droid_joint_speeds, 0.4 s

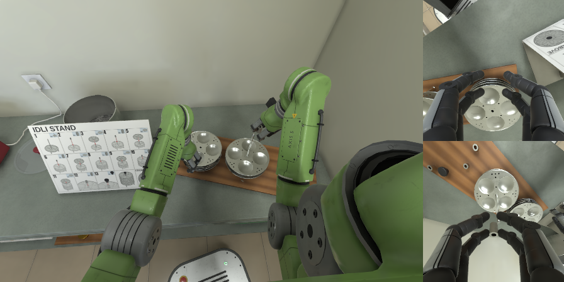R joints 26 -36 86 80 124 156 -7, 434 -325 270, 29 5 -96, -18 98 -1, 11, tips 18 -13 147, 18 13 146, -18 15 147, -18 -15 147. L joints -32 1 62 41 130 134 28, 477 -47 130, -3 3 -100, 69 72 0, 33, tips 18 25 146, 18 -24 147, -18 -24 146, -18 25 147. Torso joints 770. Base. Camera 101 -25 806, 54 -18 -82, -32 -95 0

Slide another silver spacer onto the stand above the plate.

[-0.06, 0.04, -0.11, 0.04, 0.04, -0.05, 0.01, 0.92, 0.000, 0.000, 0.000, 0.000, 0.000, 0.000, 0.000, -0.003, -0.001, 0.000, 0.000, 0.000, 0.00, 0.00, 0.00, 0.00, 0.00, 0.00, 0.00, 0.73, 0.000, 0.000, 0.000, 0.000, 0.000, 0.000, 0.000, 0.000, 0.000, 0.000, 0.000, 0.000, 0.000, 0.000, 0.000, 0.000]
